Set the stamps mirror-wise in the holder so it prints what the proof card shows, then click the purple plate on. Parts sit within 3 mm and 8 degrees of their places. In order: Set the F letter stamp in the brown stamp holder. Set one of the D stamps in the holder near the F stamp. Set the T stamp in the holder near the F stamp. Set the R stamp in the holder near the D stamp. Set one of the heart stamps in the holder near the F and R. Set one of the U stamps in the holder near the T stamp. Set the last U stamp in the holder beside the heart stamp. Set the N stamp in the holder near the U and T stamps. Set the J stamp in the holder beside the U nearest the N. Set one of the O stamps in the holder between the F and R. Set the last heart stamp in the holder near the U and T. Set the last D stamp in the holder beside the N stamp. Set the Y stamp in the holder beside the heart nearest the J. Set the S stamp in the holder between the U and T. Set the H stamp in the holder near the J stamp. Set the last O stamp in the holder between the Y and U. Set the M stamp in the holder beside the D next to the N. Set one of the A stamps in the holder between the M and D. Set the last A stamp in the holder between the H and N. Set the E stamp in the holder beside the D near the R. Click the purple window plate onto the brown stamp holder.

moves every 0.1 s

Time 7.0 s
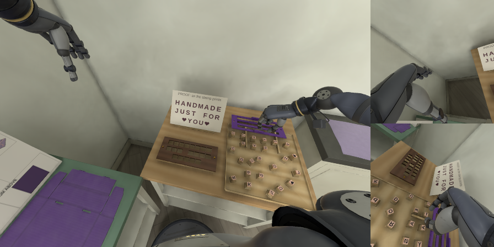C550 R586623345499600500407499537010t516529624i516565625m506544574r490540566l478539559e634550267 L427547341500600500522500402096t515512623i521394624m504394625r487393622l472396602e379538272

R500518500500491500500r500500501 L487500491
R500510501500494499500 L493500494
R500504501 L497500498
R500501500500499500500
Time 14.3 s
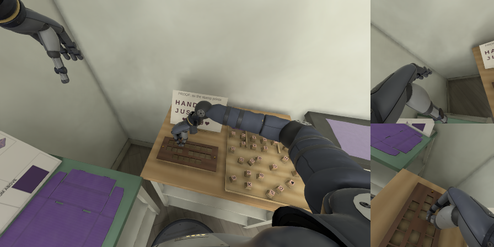C550 R493648341505597476404511524000t515539625i518550625m506544568r490541561l478540555e586589313 L425547339500600500522500402096t515512623i521394624m504394625r487393622l472396602e377539269

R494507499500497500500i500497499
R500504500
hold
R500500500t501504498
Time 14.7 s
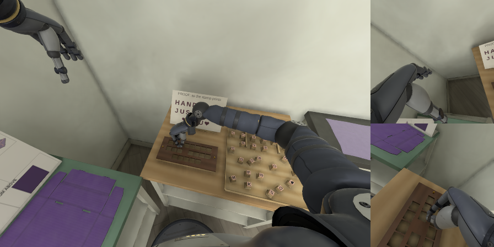C550 R492650341505597476403511523000t515539625i517550625m506544568r490541561l478540555e583591314 L424547339500600500522500402096t515512623i521394624m504394625r487393622l472396602e376539269

hold
R500499500i501498499
R504496500500501500500t500499499i500503500m500500502r500500501l501500501
R510491500500504500500t500490500i498514501m500500504r500500502l501499502
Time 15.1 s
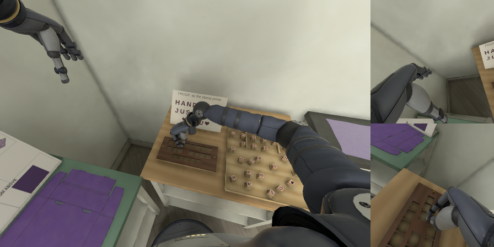C550 R493648341505597476404511524000t515537624i518550625m506544569r490541561l479540555e584590314 L425547339500600500522500402096t515512623i521394624m504394625r487393622l472396602e376539269

R524488501500509500500t500485500i498522501m500500506l500499504e526489493
R539487501501514501500i498520500r500500502l500499504e540485485
R554492501505520501500i499511499r500500502l500500502
R563497500508524500500r500500502l501500501
